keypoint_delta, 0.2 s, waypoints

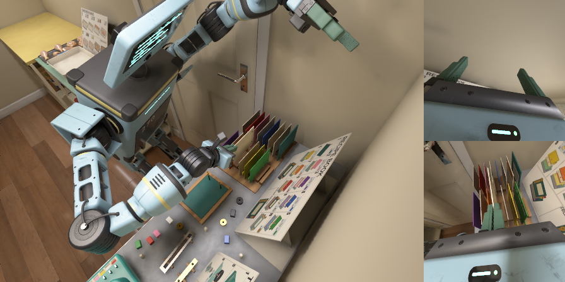R 3 634 483, 56 55 62, 74 1 -68, 1. L 231 224 417, 45 34 -83, -63 -54 -56, 110. Base. Camera 811, -9 77 63, 99 12 0

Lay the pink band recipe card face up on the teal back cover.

R497462491497500502490502508 L500500500 B500500500
